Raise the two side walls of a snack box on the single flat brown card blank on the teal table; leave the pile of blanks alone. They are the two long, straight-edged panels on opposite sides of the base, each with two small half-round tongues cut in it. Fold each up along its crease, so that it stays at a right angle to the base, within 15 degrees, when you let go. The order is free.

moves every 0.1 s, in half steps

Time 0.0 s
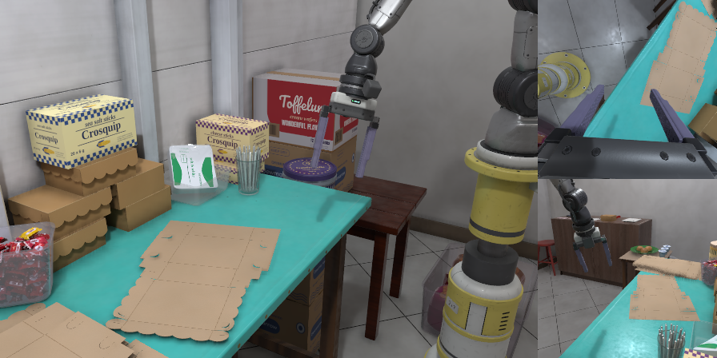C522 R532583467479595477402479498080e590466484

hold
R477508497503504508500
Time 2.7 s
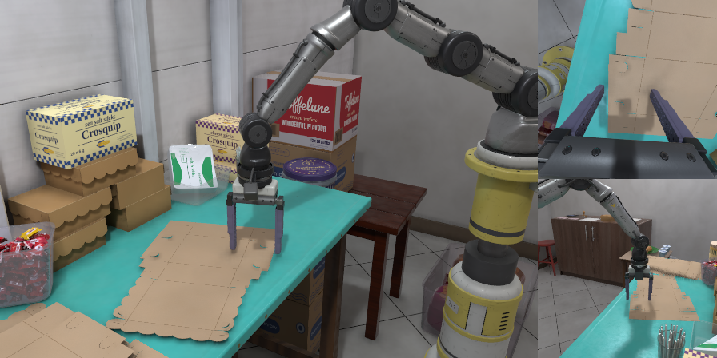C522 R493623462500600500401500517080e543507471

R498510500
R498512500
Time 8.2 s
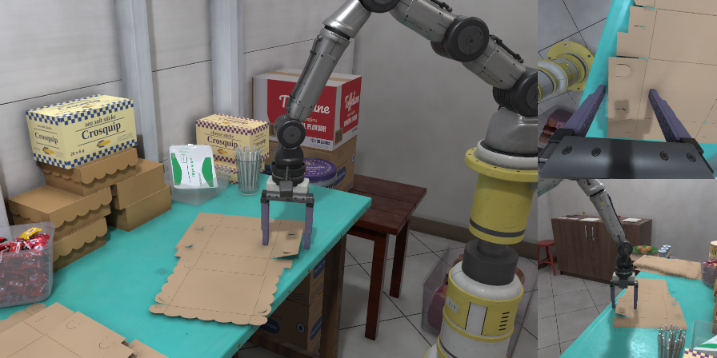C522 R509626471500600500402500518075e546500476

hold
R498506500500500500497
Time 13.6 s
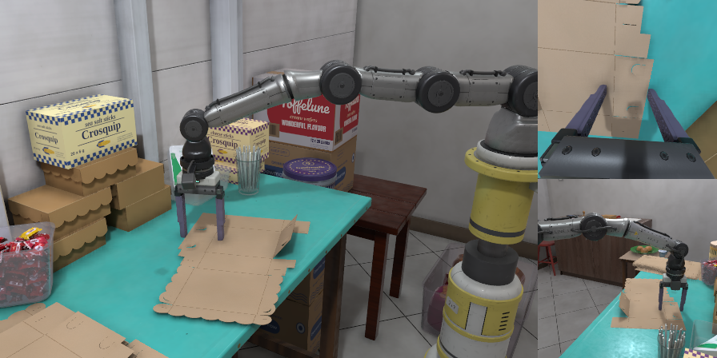C522 R464626480501600500402502518071e533542483

R502506500500500502497
R504504500500500504500
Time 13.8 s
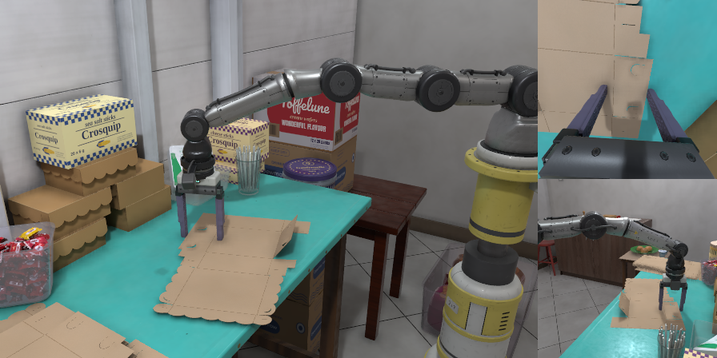C522 R464626480501600500402501518069e533541483

R502504500501500506496
R504502500503500510500
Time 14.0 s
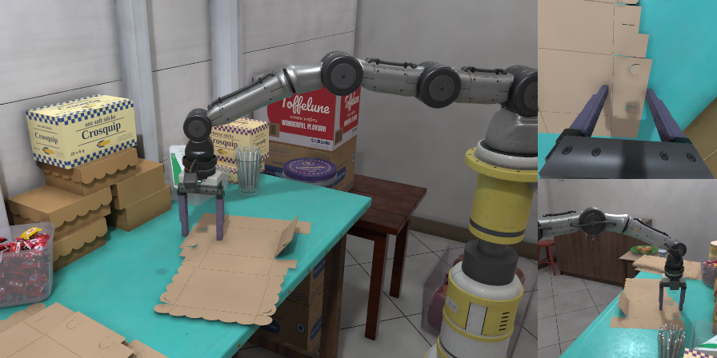C522 R464626480499600500402499519066e533537483

R504500500504500516496
R504500500504500520500
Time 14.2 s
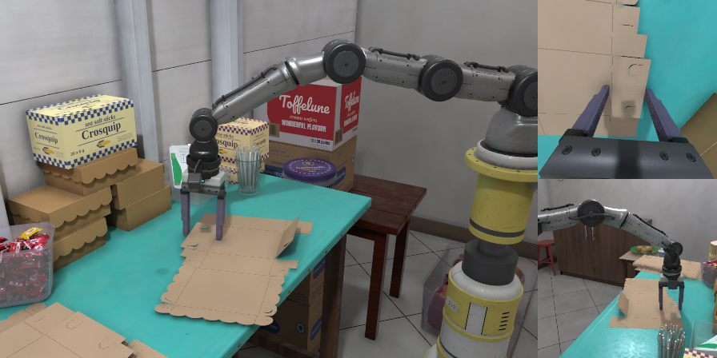C522 R465625480493600501402493519062e534530482

R504500500505500522496
R506498499505500524500
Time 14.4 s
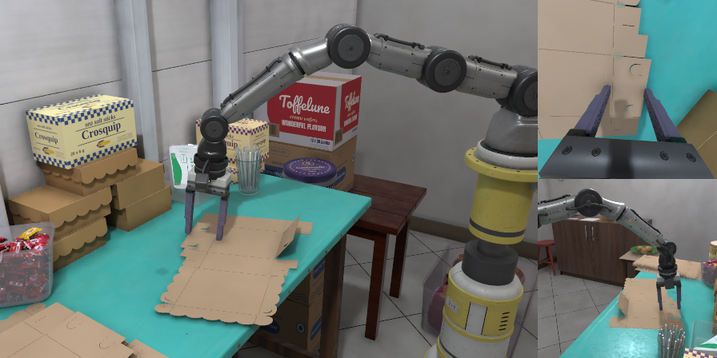C522 R465625480485599503403485518058e536523481

R504498500502498520500
hold
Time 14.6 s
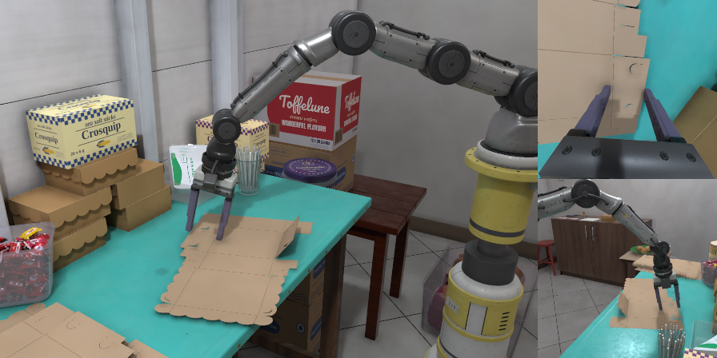C522 R465624480478597504404478518057e537518481

hold
hold
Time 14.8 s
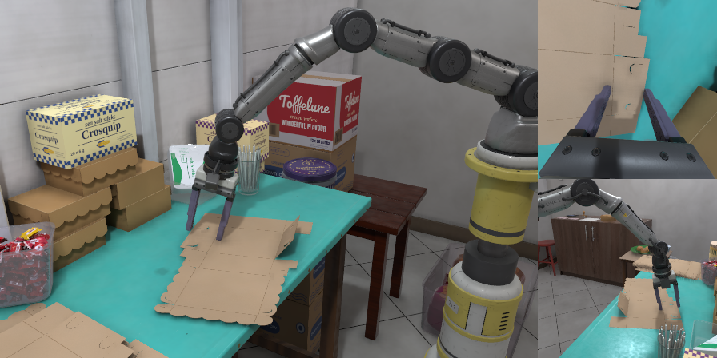C522 R465624480476597504405476518057e537518481

R496498502502502500513
R492494503502502498515
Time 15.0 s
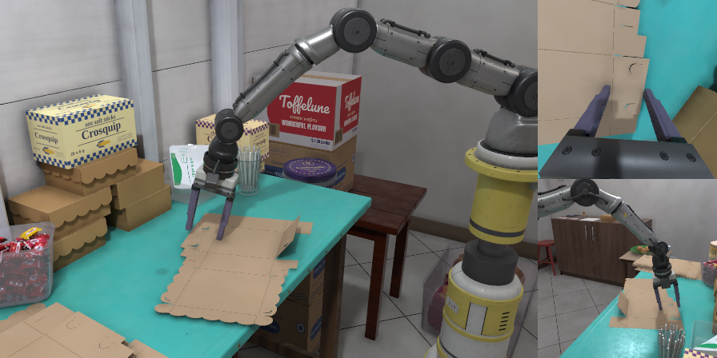C522 R465623480476597505405476518066e537518481

R490500503498502486500
R490504501495500476508
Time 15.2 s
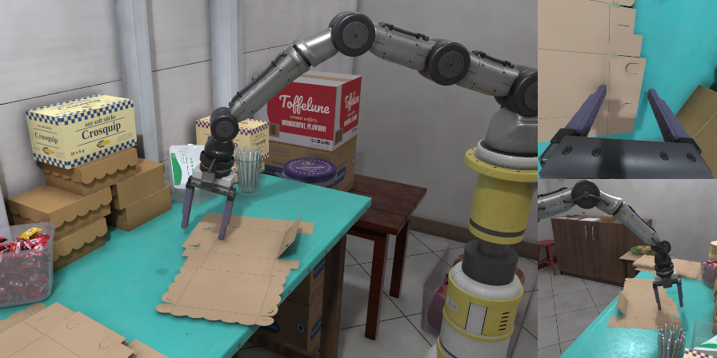C522 R464623481481598504404481519072e536521481

R502508498492500471500
R514512496494500470496
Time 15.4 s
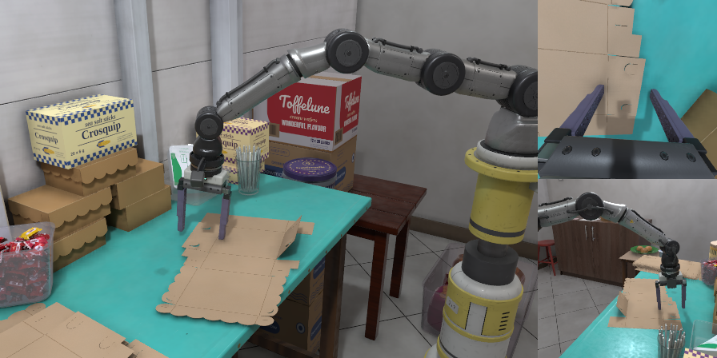C522 R464624480492600502402492519080e534530482

R512514499496500482500
R504512500
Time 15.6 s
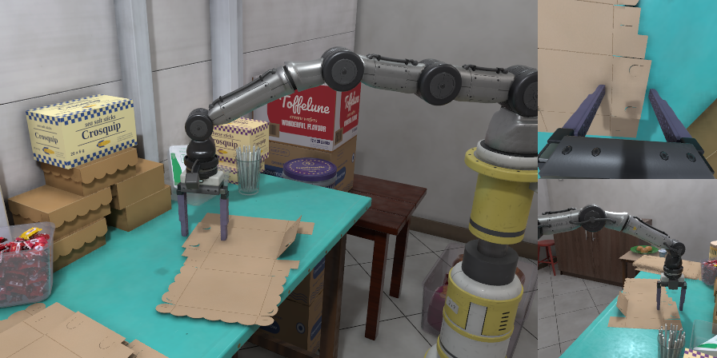C522 R466626480500600500402500519076e533536483

R500506500500500500500
hold
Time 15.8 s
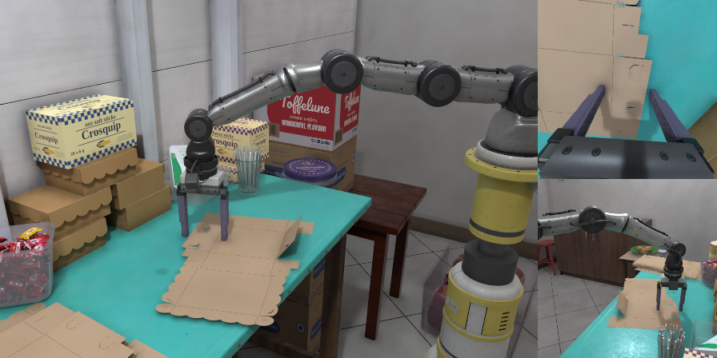C522 R466626480500600500402500519076e533537483

hold
R500506500500500500496
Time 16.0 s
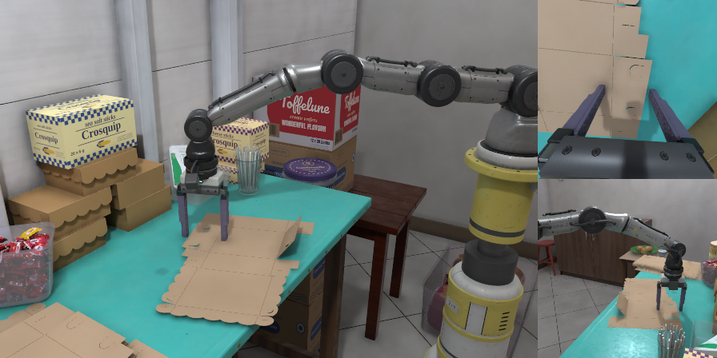C522 R466626480500600500402500519076e533537483

hold
R500506500500500502496
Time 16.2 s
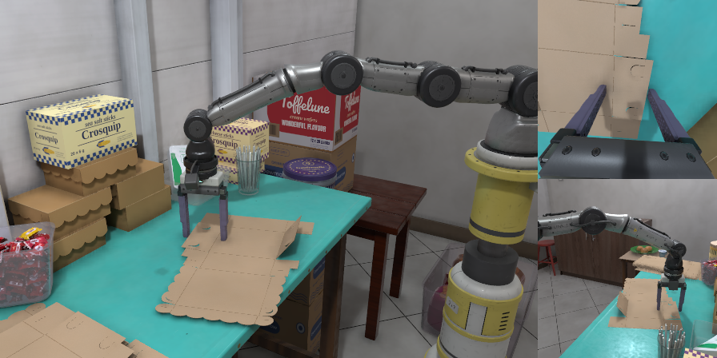C522 R466626480501600500402501519073e533538483

R500504500501500506500
R500502500503500510496
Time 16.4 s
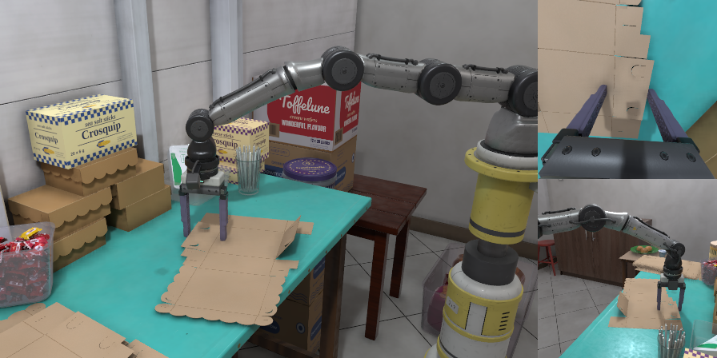C522 R466626480499600500402499519066e534536483

R500500500504500516500
R502498500504500520497
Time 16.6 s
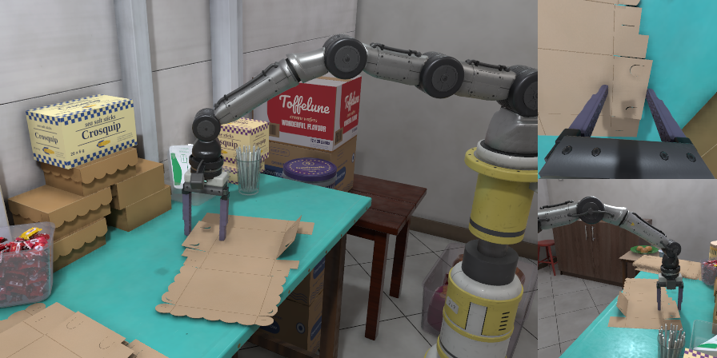C522 R466625480492600502402492519064e534530482

R504496502505500528500
R506494501506500534496
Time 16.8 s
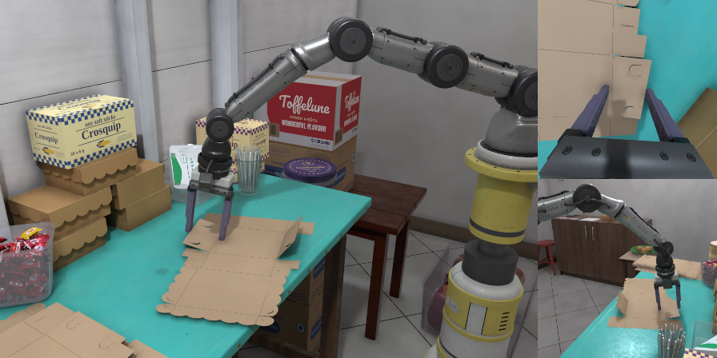C522 R466624480484599503403484519063e536522481

R508494501508500535500
R508494499508500533500
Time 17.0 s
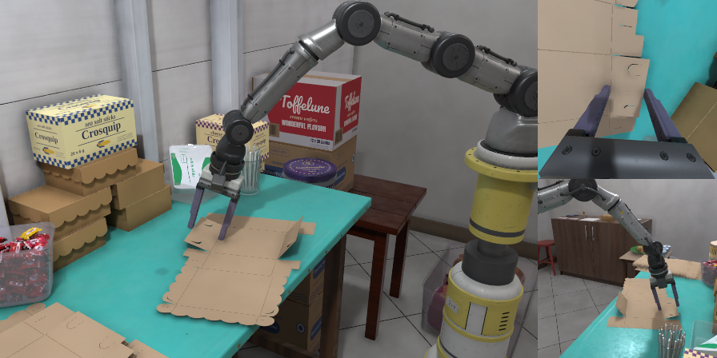C522 R466623480471595506406470519059e539515480

R508498497503498522500
hold
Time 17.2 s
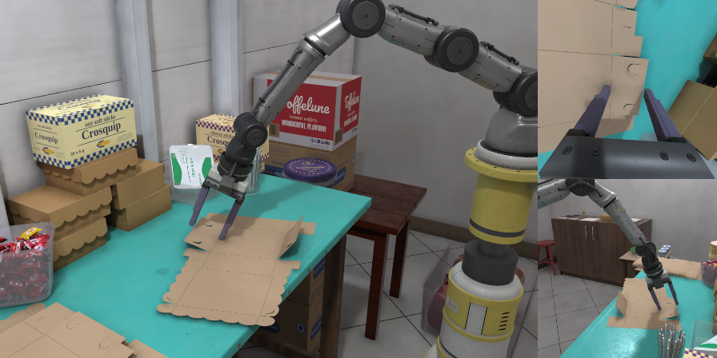C522 R467622480462592507410461518059e540511479

R504506500500500500500
hold
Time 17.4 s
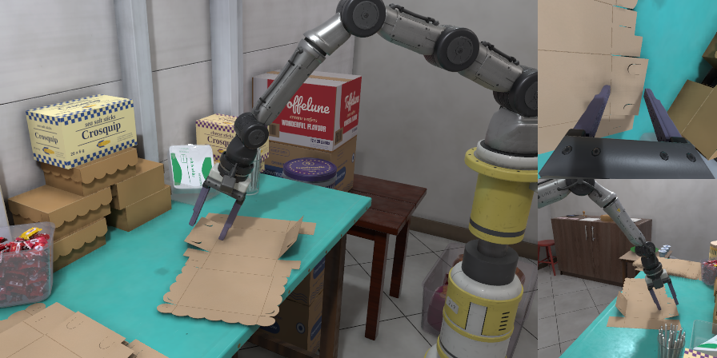C522 R467622480461592507410461517059e540511479

hold
Re506510499
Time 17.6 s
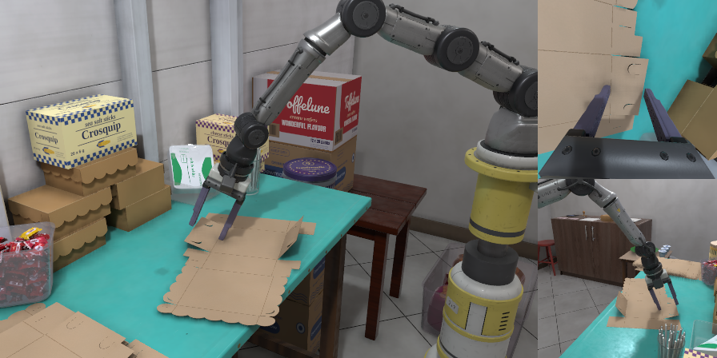C522 R467622480461592507410461517059e540511479

hold
Re512514501
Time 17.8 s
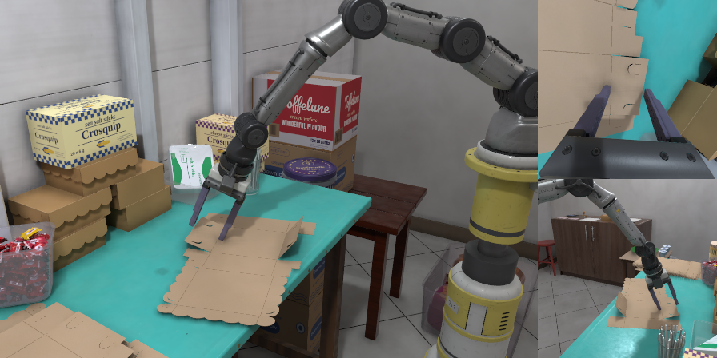C522 R467622480462592507410461518059e541512479

hold
Re512516501
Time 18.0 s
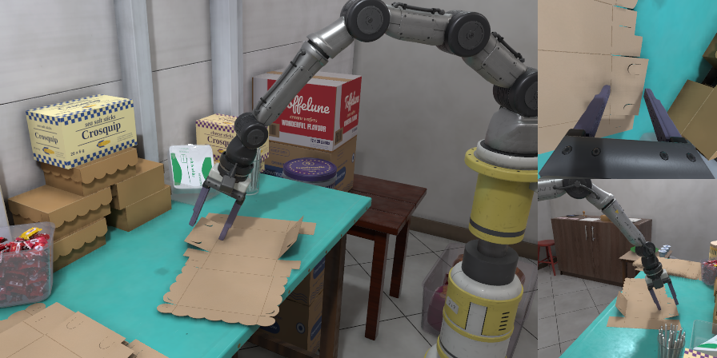C522 R467622480462592507410461518059e542513479

hold
Re514518500
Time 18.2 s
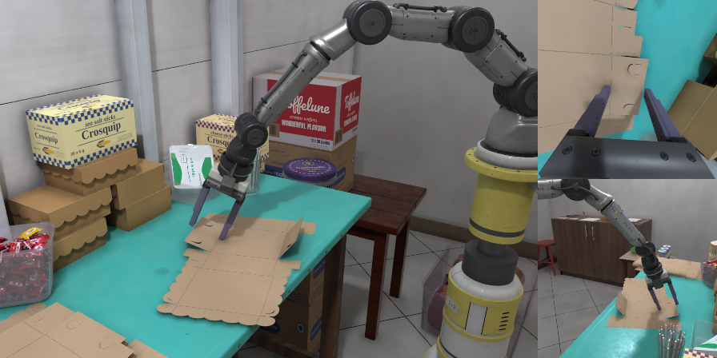C522 R467622480462592507410461517059e544514479

Re516522500
Re516522500
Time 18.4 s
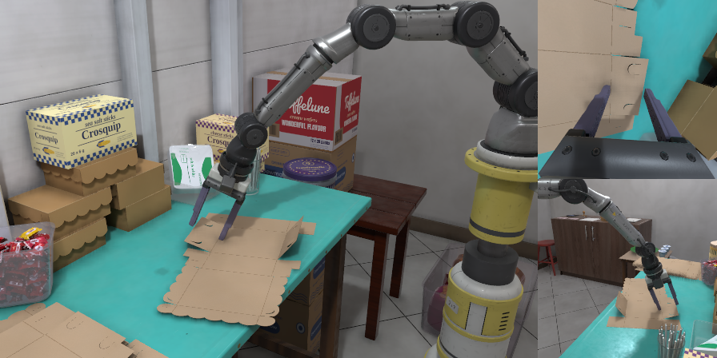C522 R467622480462592507410461518059e545516480

Re516522500
Re516522500
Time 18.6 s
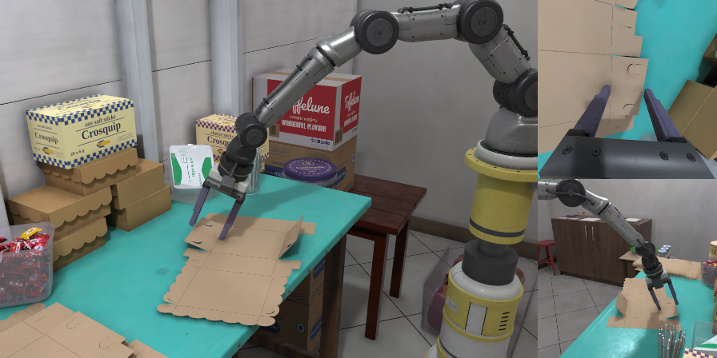C522 R467622480462592507410461518059e547518480

Re516524500
Re516526500
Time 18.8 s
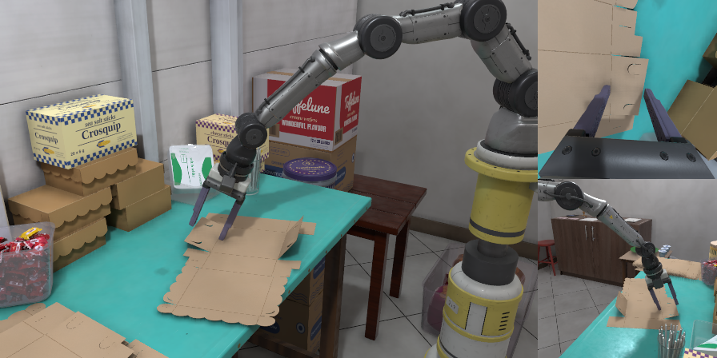C522 R467622480462592507410461518059e549520480

R504506500500500504497e522522499
R506502499504500520500
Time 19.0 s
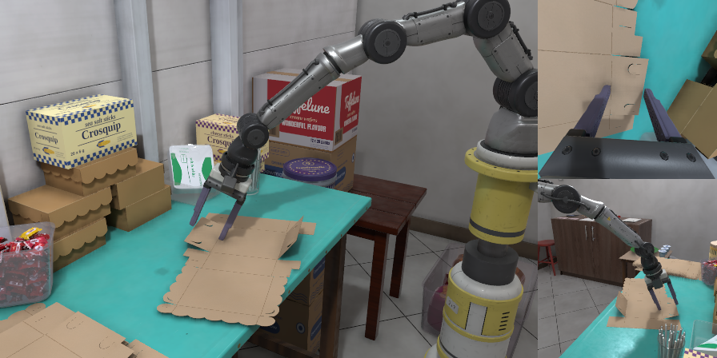C522 R467622480459591508411458517056e551523480

R508498499508500531500
R508498499506500534500
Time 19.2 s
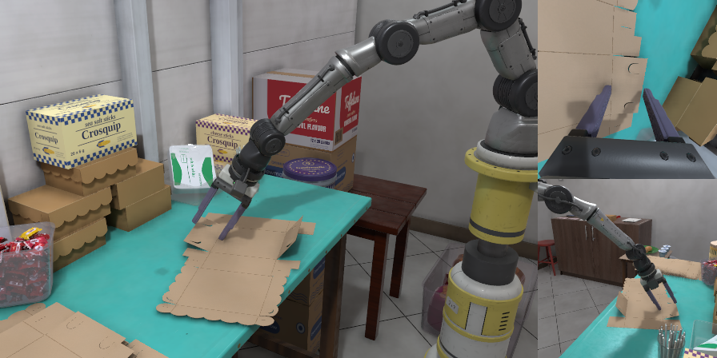C522 R467621480450586510416449516055e556523479

R508500499505500528500
R506502499502500516500
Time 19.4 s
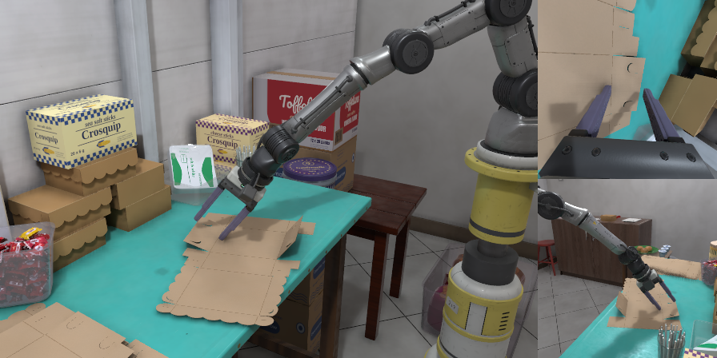C522 R468620480439579512423438515055e563527479

hold
hold
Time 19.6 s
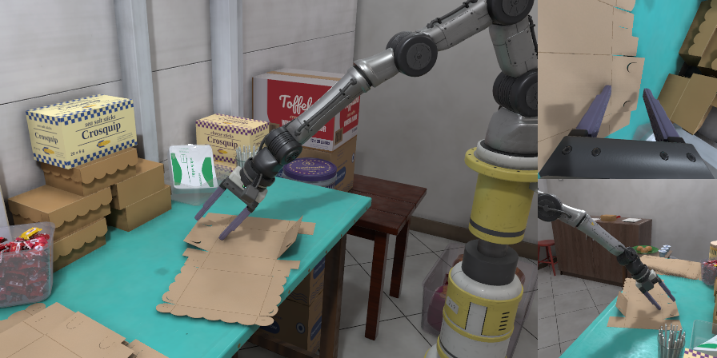C522 R468620480438578512424437515055e565528479

R498498500500502500515
R490490503500502498517
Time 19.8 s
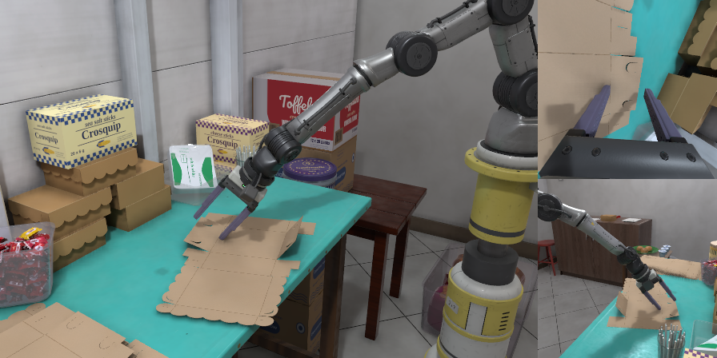C522 R468620480438578512424437515059e565528479

R487494506498502486500
R489504507497502472508e440468503
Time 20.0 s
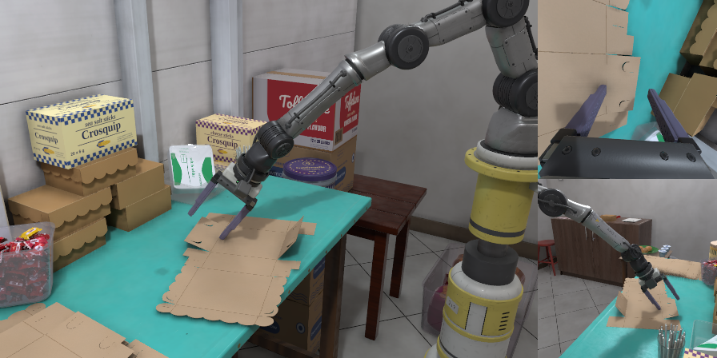C522 R466619481444582512419443517078e561525479

R489504505494500468500
R494508501492500467500
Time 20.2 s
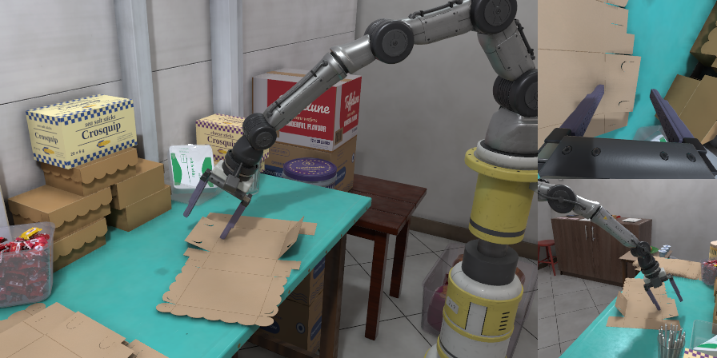C522 R465620481453588511414452518080e554522480

R498508498492500467500
R504512498492500465500
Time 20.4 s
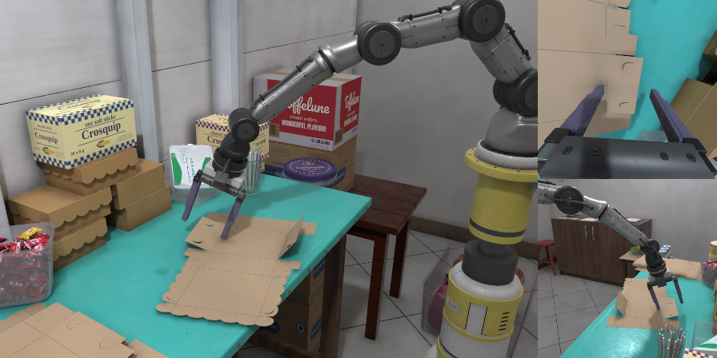C522 R465621481468594507408467520080e549523480

R506514497492500465500
R508514497494498466500
